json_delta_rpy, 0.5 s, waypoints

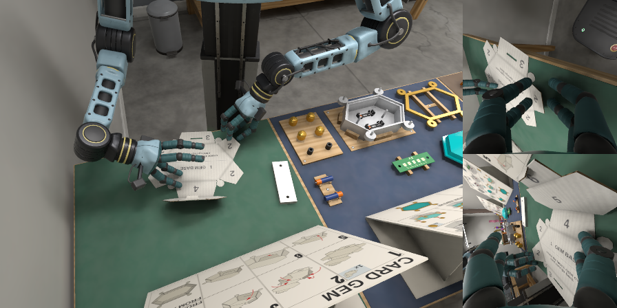R 421 -83 71, -8 86 -50, 9 -49 -87, 112, tips 19 -66 131, 19 66 131, -19 66 131, -19 -65 131. L 271 23 28, 29 -49 -82, -41 71 -57, 24, tips 19 20 131, 19 -20 131, -19 -20 131, -19 20 131. Base. Camera 778 33 654, -57 -1 -82, -5 100 2

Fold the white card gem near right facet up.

{"right": {"position": {"x": -0.5, "y": -0.2, "z": -4.0}, "rotation": {"roll": 0.4, "pitch": -0.1, "yaw": 0.0}, "index": {"index_x": 0.0, "index_y": -0.5, "index_z": -0.1}, "middle": {"middle_x": 0.0, "middle_y": 18.9, "middle_z": -11.0}, "ring": {"ring_x": 0.0, "ring_y": 0.1, "ring_z": 0.0}}, "left": {"position": {"x": 15.2, "y": -17.1, "z": 13.0}, "grip": 0.22, "thumb": {"thumb_x": 0.0, "thumb_y": -0.7, "thumb_z": 0.6}, "index": {"index_x": 0.0, "index_y": -0.3, "index_z": 0.1}, "middle": {"middle_x": 0.0, "middle_y": -0.3, "middle_z": 0.1}, "ring": {"ring_x": 0.0, "ring_y": -0.3, "ring_z": 0.0}}, "base": {"forward": -0.1, "left": 0.0, "turn_left": 0.0}}
